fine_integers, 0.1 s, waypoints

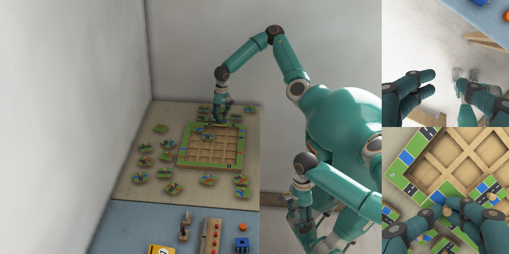R 331 -497 82, 0 1 -100, 95 30 0, 3, tips 0 -12 146, 12 9 147, -12 9 147. L 403 242 140, 0 1 -100, 0 -100 -1, 27, tips 0 23 145, 12 -21 146, -12 -21 146. Base. Camera 1078 1054 1199, -29 -77 -56, -93 37 -2
33102,-49735,8163,-18543,-25237,-109,331,0,-1155,14554,1151,891,14655,-1151,882,14682,40317,24236,13965,-31296,-42,-47,2712,0,2298,14526,1152,-2124,14612,-1151,-2123,14612,0,0,0

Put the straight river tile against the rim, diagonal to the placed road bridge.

33067,-49622,7348,-18777,-25095,-60,0,0,-1043,14515,1151,783,14565,-1151,698,14587,40319,24284,14006,-31423,-15,0,2635,0,2330,14549,1152,-2169,14602,-1151,-2169,14602,50,-32,0
